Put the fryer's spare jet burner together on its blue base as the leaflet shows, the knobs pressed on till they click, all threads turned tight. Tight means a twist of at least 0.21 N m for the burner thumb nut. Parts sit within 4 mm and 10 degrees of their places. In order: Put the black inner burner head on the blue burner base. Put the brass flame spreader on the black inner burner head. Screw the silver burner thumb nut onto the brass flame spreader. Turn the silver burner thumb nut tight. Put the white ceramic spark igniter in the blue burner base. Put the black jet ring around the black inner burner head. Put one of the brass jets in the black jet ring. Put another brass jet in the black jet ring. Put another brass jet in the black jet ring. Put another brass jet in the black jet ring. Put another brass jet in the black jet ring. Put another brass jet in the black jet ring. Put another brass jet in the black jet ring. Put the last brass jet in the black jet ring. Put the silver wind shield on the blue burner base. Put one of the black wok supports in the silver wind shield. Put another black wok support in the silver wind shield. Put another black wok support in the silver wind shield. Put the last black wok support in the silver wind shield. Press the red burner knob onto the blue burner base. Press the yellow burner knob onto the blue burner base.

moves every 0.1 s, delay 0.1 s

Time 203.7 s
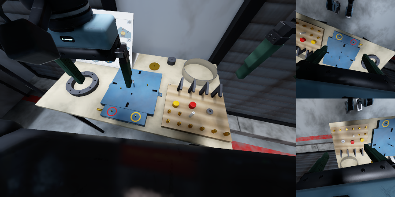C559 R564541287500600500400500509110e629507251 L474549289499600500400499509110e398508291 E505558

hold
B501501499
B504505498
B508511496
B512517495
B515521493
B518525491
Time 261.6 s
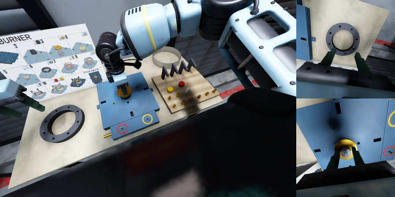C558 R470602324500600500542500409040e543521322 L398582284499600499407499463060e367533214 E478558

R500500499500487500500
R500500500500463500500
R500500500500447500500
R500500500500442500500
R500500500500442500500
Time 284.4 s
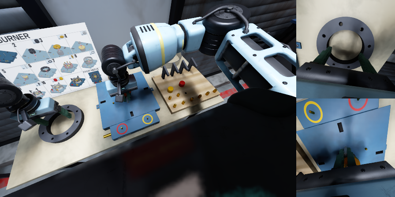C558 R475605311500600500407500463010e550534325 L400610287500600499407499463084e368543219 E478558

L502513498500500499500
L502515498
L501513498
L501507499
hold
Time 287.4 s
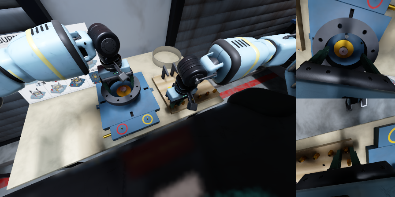C558 R533612307500600499408500462026e609540314 L471598322500600500407500463098e414540271 E478558

L499512500
L499501499
hold
hold
hold
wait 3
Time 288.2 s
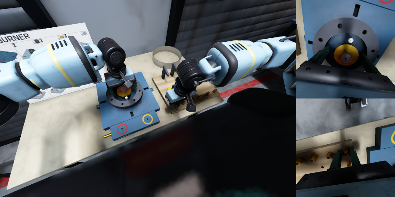C558 R533612307500600499408500462026e609540314 L472604322500600500407500463098e414543271 E478558

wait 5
L499496500
L497496501
L497497502
L499499501
L500501500499500500500
L500501500
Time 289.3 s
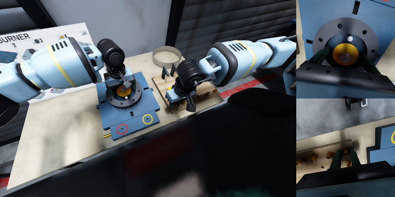C558 R533612307500600499408500462026e609540314 L470606323500600499407500463098e414544271 E478558

L500500500
L501500499
L500501499e501497501
L500502499
L500500500
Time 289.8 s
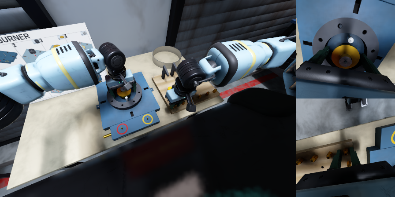C558 R533612307500600499408500462026e609540314 L471608323500600499407500463098e414544271 E478558

L500500499
hold
hold
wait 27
R500500500500500500474 L500500499500500500490
L500500499500500500490
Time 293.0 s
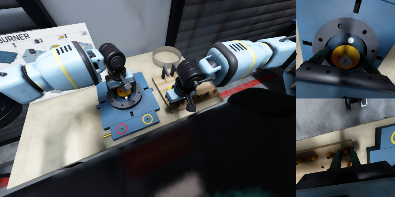C558 R533612307500600499408500462017e609540314 L470608323500600499407500463097e414545272 E478558

L500500500500499500490
hold
R500497500 L500497500500500500500
R499482500 L500484500
R495467502 L500469500
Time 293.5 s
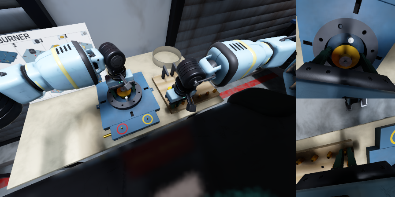C558 R533609307500600499407500462012e609539314 L470606323500600499407500463087e414543271 E478558

R481465507 L498458498
R465471513e466481518 L493453496e493473496
R454481518 L480458491
R450489520 L468467484
R448493521 L460478480
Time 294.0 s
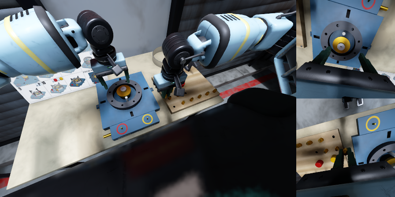C558 R514596314500600499407500462012e591531322 L463584319500600500407500463087e406532267 E478558

R448494521 L456486478
R448494520e450495509 L455492477e463494470
R448494520 L454495476
R448494521 L454497476
R449495521 L454499476
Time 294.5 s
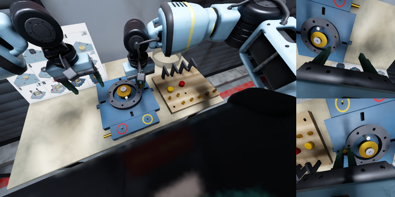C558 R486593325500600499407500462012e563530326 L438579306500600500407500463087e386530250 E478558

R449494521 L454498476500501500500
R449495520 L454498476
R451504520 L454499476e477501461
R457514518 L454499477e480499460
R472524513 L454498477
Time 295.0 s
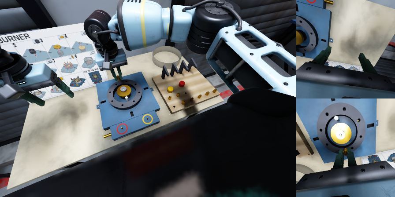C558 R459594335500600499407500462012e535533321 L413579293500600500407500463087e372532229 E478558

R488527507 L456499477
R498520503 L467505482
R501507501 L478509489
L489507495
hold
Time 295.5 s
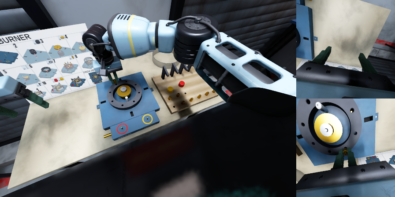C558 R456602337500600500408500462012e531538320 L398581285501600500407500463087e367535215 E478558

hold
hold
hold
hold
R499500500499500500500
R499501501
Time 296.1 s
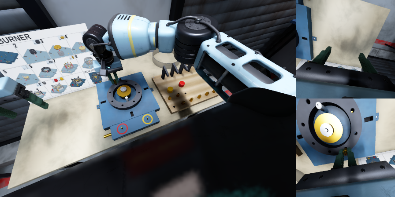C558 R456602337500600499407500462012e531538320 L398581285500600500407500463087e367535215 E478558

R500503500
R500505500
R500506500
R500506500
R500505500
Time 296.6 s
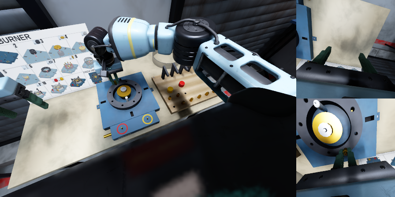C558 R456605337500600499408500462012e531540320 L398581285500600500407500463087e367535215 E478558

R500505500
R500504500
hold
hold
R500501500500500500513 L500501500
hold
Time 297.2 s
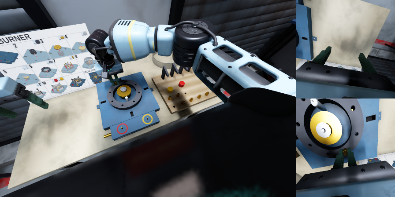C558 R456606337500600499408500462012e531540320 L398581285500600500407500463087e367535215 E478558

hold
hold
R500496500
R501481500
R505466498
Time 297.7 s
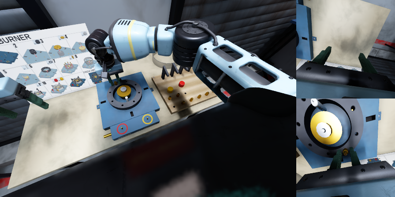C558 R456603337500600499408500462025e531539320 L398582285500600500407500463087e367535215 E478558

R516459495
R530462491
R542475488e546479511
R550489486e554487510
R554498484
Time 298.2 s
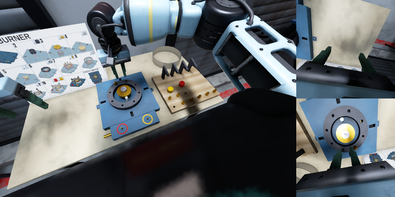C558 R474587332500600499407499462025e551528325 L398581285500600499407500463087e367535215 E478558

R554499484
R554501483
R554501483
R555501484e554499493
R555501484e553500488
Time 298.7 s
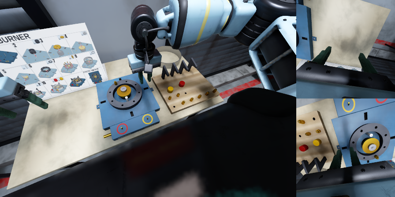C558 R503587324499600499408499462025e581527324 L398581285500600500407500463087e367535215 E478558

R554501484e555501484
R554502484
R554501483
R553504484
R549515486
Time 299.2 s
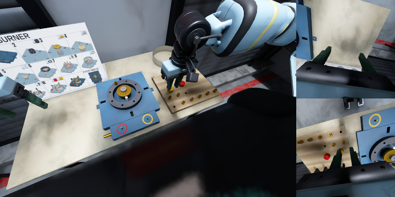C558 R532587315499600499407499462025e610530313 L398581285500600500407500463087e367535215 E478558

R542528488
R527541492
R513548496e509515493
R504543499
R500532500
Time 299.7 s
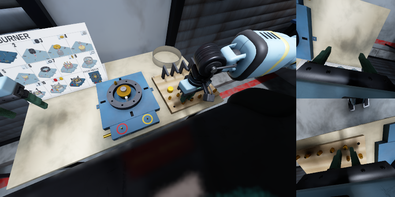C558 R545607311500600498408499462025e621539305 L398581285500600500407500463087e367535215 E478558

R500517500
R500505500
hold
hold
R500500500500500500474
hold
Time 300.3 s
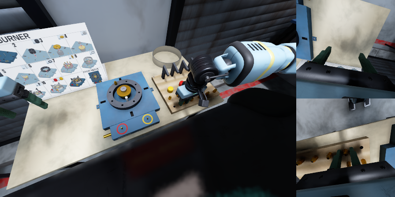C558 R545612311500600498408499462025e620541305 L398581285500600500407500463087e367535215 E478558

hold
hold
R499496500
R498483500
R494471501
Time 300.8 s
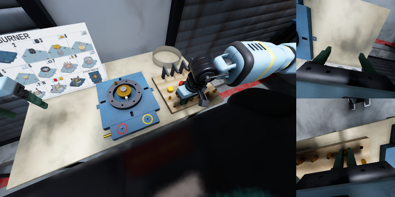C558 R545611311500600499407500462012e620540305 L398581285500600500407500463087e367535215 E478558

R479470503
R464475505500500500500
R454483506e457486530
R451489507e451487529
R450492507 L500500500e500499500
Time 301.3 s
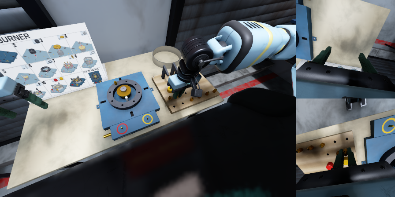C558 R528599314500600499408499462012e602534318 L398581285500600500407500463087e367535215 E478558

R450492506
R449488508
R451493506
R450492507
R450492507
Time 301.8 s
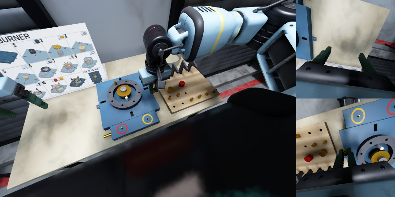C558 R501593317500600498407500462012e575530325 L398581285500600499407500463087e367534215 E478558

R450492507
R450492507
R450491507
R450491507501500501500
R450494507
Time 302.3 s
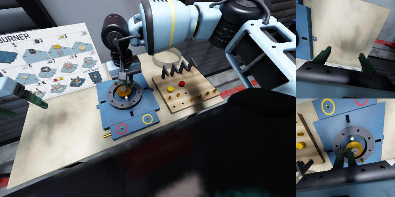C558 R474589320500600498407499462012e548529324 L398581285500600500407500463087e367534215 E478558

R452500507e452499487
R458514506
R467527505
R482533504
R494528503
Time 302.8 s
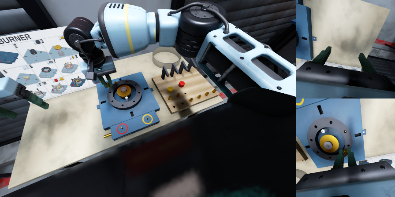C558 R452596323500600499407500462012e528535319 L398582285500600500407500463087e367534215 E478558

R500516501
hold
hold
R500500500
hold
R500501500
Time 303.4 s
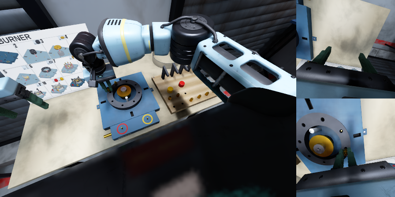C558 R451602324499600500407499462012e528537319 L398582285500600500407500463087e367534215 E478558

R500503500
R500504500
R500505500
R500506500
R500507500
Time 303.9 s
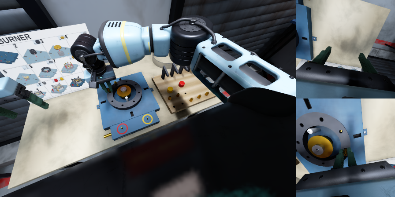C558 R451604324499600499407499462012e528539319 L398582285500600500407500463087e367534215 E478558

R500506500
R500505500
hold
hold
R500501501500500499513
hold
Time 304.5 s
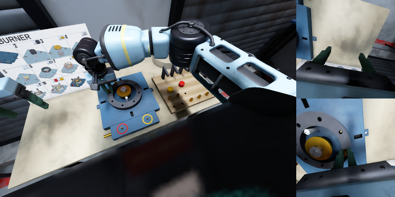C558 R451606323499600499407499462012e527540318 L398582285500600500407500463087e367534215 E478558

R500501500
hold
R500496500
R500482500
R502468500
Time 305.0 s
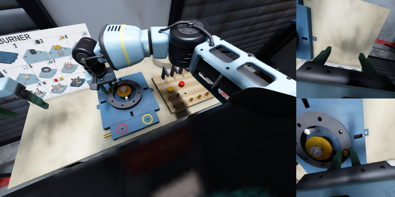C558 R451603323500600500407500462025e527538318 L398582285500600500407500463087e367534215 E478558

R511459499
R523459498
R536468497
R546480496
R551489496
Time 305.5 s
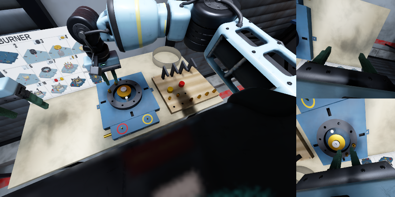C558 R465585323500600500407500462025e543528323 L398582285500600500407500463087e367534215 E478558

R553495496e552493509
R553499495e553496505
R553501495e553500502
R553501496e552499498
R554502496
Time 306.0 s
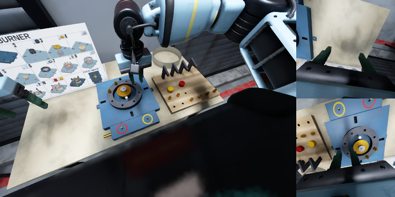C558 R494583320500600500407500462025e572525325 L398581285500600500407500463087e367534215 E478558

R553502496
R553502496
R553502496
R553502496e553504479
R552502496
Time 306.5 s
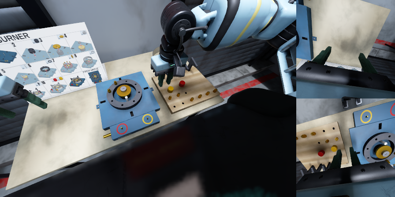C558 R523583318500600499407499462025e601527317 L398580285500600500407500463087e367534215 E478558

R552504495
R552507496
R550513496
R545522496
R537532497
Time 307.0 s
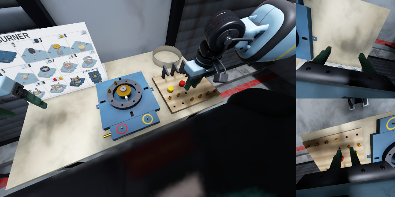C558 R550589316500600499407500462025e626535300 L398580285500600500407500463087e367534215 E478558

R523542499e517510481
R510546500e506509493
R502540501500500500500e499510501
R500530500e498507503
R500515500
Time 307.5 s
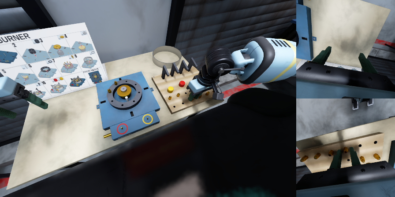C558 R556611316500600499407500462025e630541295 L398581285500600500407500463087e367534215 E478558

R500504500
hold
hold
R500500500500500500474
hold
hold
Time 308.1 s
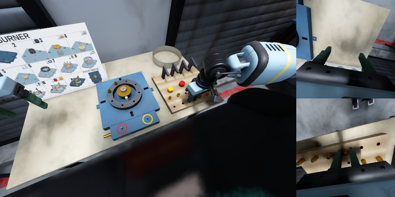C558 R557612316500600499407500462013e630541296 L398581285500600500407500463087e367534215 E478558

hold
R499496500
R499482500
R494469499
R480466499
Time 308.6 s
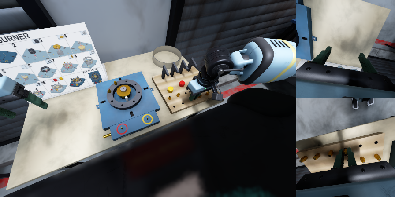C558 R555605316500600499407500462012e630540296 L398581285500600500407500463087e367534215 E478558

R465471498
R454481498
R449491498e454489539
R447495498e450489536
R447495498e450490531
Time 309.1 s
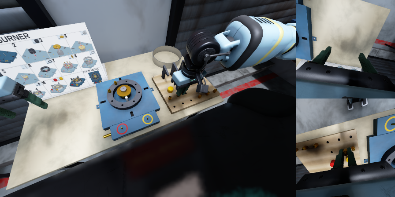C558 R531595314500600499407500462012e608534314 L398581285500600500407500463087e367534215 E478558

R448495497
R448495497
R447495498
R447495498
R447495497e448495509
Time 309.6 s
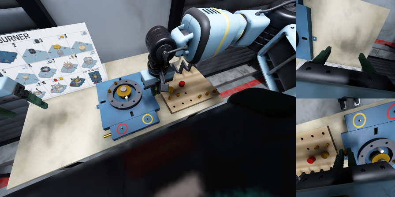C558 R503593313500600499407500462012e579532325 L398581285500600500407500463087e367534215 E478558

R447495497e449495505
R448495498e448496501
R447495498e448496497
R448496497
R448497497
